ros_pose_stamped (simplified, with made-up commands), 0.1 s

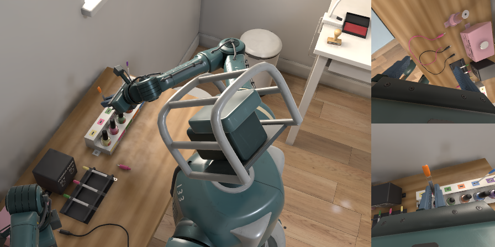R 504 -283 163, 76 -4 -65, -5 -100 0, 9. L 389 227 244, -1 -1 -100, 71 -70 0, 110. Base. Camera -20 518 1234, 19 -60 -78, -94 -35 5
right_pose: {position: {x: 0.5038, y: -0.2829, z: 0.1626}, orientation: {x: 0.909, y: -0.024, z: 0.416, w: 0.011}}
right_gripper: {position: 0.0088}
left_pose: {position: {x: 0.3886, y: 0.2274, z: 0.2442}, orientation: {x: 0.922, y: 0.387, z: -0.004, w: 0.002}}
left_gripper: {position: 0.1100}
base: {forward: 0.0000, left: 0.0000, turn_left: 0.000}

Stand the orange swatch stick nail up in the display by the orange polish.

right_pose: {position: {x: 0.5109, y: -0.3326, z: 0.1629}, orientation: {x: 0.847, y: -0.022, z: 0.531, w: 0.016}}
right_gripper: {position: 0.0062}
left_pose: {position: {x: 0.3885, y: 0.2275, z: 0.2442}, orientation: {x: 0.922, y: 0.387, z: -0.004, w: 0.001}}
base: {forward: -0.0001, left: 0.0000, turn_left: 0.000}
